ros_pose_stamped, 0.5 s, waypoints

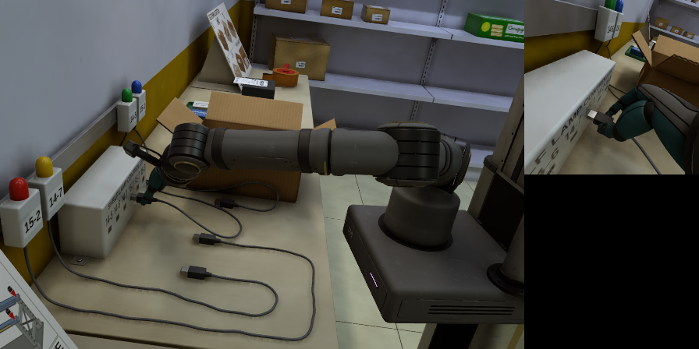R 598 -15 51, 47 -10 -88, -20 -98 0, 5, tips 13 27 105, 14 52 106, 6 37 55. Base. Camera 517 759 492, -15 -89 -44, -99 11 12
pose: {position: {x: 0.5978, y: -0.0149, z: 0.0506}, orientation: {x: 0.964, y: -0.098, z: 0.245, w: 0.027}}
gripper: {position: 0.0047}
thumb: {thumb_x: 0.0130, thumb_y: 0.0270, thumb_z: 0.1047}
index: {index_x: 0.0136, index_y: 0.0516, index_z: 0.1056}
middle: {middle_x: 0.0056, middle_y: 0.0370, middle_z: 0.0554}
base: {forward: 0.0000, left: 0.0000, turn_left: 0.000}

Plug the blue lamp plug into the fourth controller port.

pose: {position: {x: 0.6015, y: -0.0151, z: 0.0503}, orientation: {x: 0.964, y: -0.098, z: 0.245, w: 0.026}}
gripper: {position: 0.0000}
thumb: {thumb_x: 0.0151, thumb_y: 0.0366, thumb_z: 0.1018}
index: {index_x: 0.0144, index_y: 0.0425, index_z: 0.1028}
middle: {middle_x: 0.0056, middle_y: 0.0375, middle_z: 0.0539}
base: {forward: 0.0001, left: 0.0000, turn_left: 0.000}
